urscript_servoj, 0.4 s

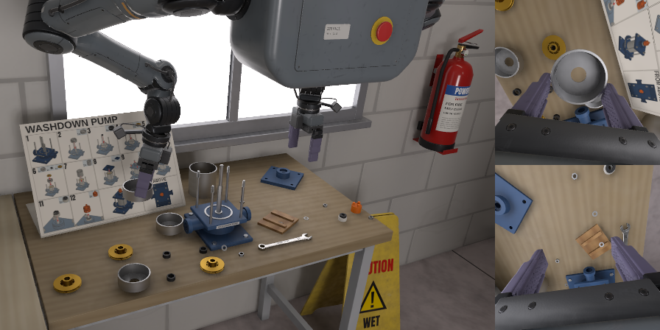R joints 70 53 -107 109 -62 -22 53, 362 -272 986, 0 -1 -100, -100 0 0, 94. L joints 67 33 -111 102 -69 -34 41, 372 206 950, 10 18 -98, 88 -48 0, 75. Torso joints 646. Base. Camera -747 577 1570, 78 -47 -42, -48 -87 9
servoj([1.2271, 0.9254, -1.8743, 1.9099, -1.0846, -0.3823, 0.9205]) # right
rq_move(0) # right
servoj([1.1778, 0.5828, -1.9355, 1.7836, -1.2039, -0.6008, 0.7198]) # left
rq_move(52) # left
set_torso([0.646])
set_base([0.000, 0.000, 0.0000])

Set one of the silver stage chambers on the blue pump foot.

servoj([1.2249, 0.9246, -1.8750, 1.9071, -1.0811, -0.3831, 0.9178]) # right
servoj([1.3581, 0.3110, -2.0492, 1.8510, -1.2777, -0.4589, 1.0004]) # left
rq_move(62) # left
set_torso([0.647])
